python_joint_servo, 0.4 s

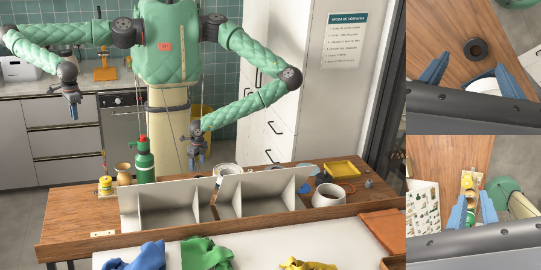R joints 59 94 -64 131 88 -84 108, 498 -513 1233, 0 0 -100, -94 -34 0, 22. L joints 76 30 -122 119 57 -63 -40, 495 49 896, 0 0 -100, -64 77 0, 77. Torso joints 931. Base. Camera 2303 -351 2081, -85 20 -48, 23 97 1
right.servo_j([1.023, 1.643, -1.124, 2.293, 1.528, -1.469, 1.880])
right.gripper.move(0.022)
left.servo_j([1.332, 0.532, -2.137, 2.082, 0.995, -1.108, -0.693])
left.gripper.move(0.077)
torso.move(0.931)
base.move(0.000, 0.000, 0.000)

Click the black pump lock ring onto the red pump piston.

left.servo_j([1.271, 0.529, -2.160, 2.011, 0.937, -1.063, -0.709])
